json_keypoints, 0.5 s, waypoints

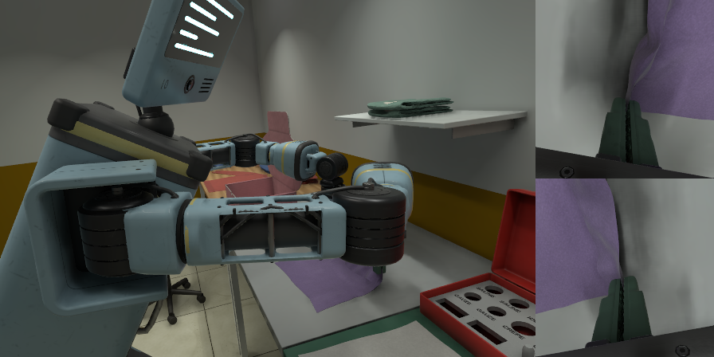R 580 -94 46, -1 2 -100, 100 -2 -1, 2. L 579 122 47, -1 0 -100, -100 1 1, 2. Base. Camera 149 -725 466, 26 94 -24, 95 -29 -10
{"right": {"points": [580.8, -96.4, 166.0, 568.7, -94.2, 46.1, 590.7, -94.6, 45.9]}, "left": {"points": [579.6, 121.5, 167.2, 567.7, 121.7, 47.3, 589.8, 121.5, 47.1]}, "base": [0.0, 0.0, 0.000]}

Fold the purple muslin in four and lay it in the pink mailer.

{"right": {"points": [568.5, -96.3, 183.8, 557.5, -94.2, 63.9, 577.5, -94.5, 63.7]}, "left": {"points": [567.8, 120.7, 185.5, 556.9, 120.9, 65.6, 576.9, 120.9, 65.4]}, "base": [0.0, 0.1, 0.000]}
